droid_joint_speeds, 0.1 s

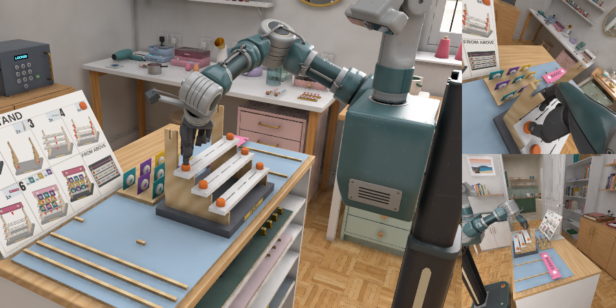R joints 113 -1 -102 93 89 -108 150, 484 99 179, 10 3 -99, 50 -87 2, 29, tips 15 25 124, 24 69 125, 7 69 125, -10 40 66, -21 39 60. Torso joints 621. Base. Camera -57 938 624, 41 -82 -40, -89 -46 4

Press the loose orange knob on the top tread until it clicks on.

[0.02, -0.01, -0.04, -0.02, 0.02, 0.04, -0.01, 0.68, 0.000, 0.000, 0.000, 0.000, 0.000, 0.000, 0.000, 0.000, 0.000, 0.000, 0.000, 0.000, 0.000, 0.000, 0.000, -0.001, 0.000, 0.000, 0.00]
